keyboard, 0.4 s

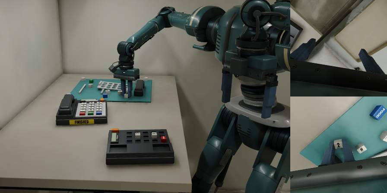R -80 470 1450, 1 100 0, -88 1 47, 20. L 234 259 726, 0 100 0, 53 0 -85, 110. Base. Camera 497, 0 32 95, 100 -1 0

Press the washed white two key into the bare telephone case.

R> r22 x20
